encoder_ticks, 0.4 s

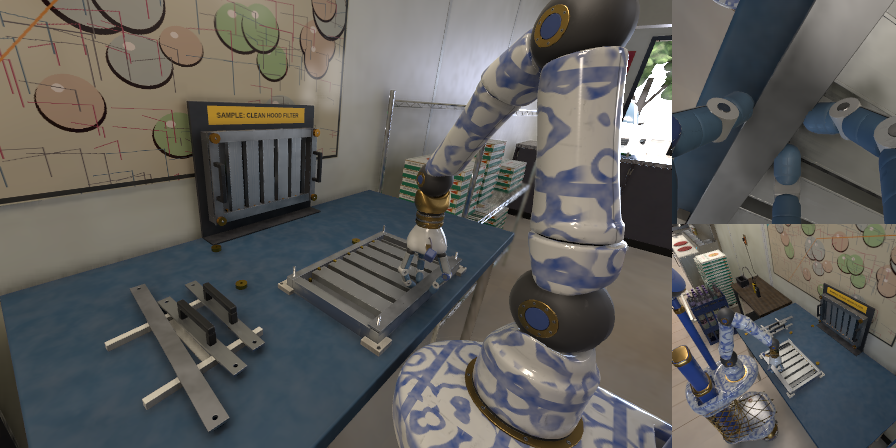R joints 18 9 -14 134 0 41 -32, 310 -157 903, -7 1 -100, 100 0 -7, 32, tips 0 -29 147, 17 13 144, -17 13 144. Torso joints 502. Base. Camera 73 455 1301, 59 -70 -39, -74 -66 7
2249,2150,1892,3575,2053,2512,1689,32,0,-29,147,17,13,144,-17,13,144,502,0,0,2048

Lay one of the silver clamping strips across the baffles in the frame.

2249,2146,1892,3574,2052,2516,1690,35,0,-30,147,19,14,144,-18,14,144,502,0,0,2048
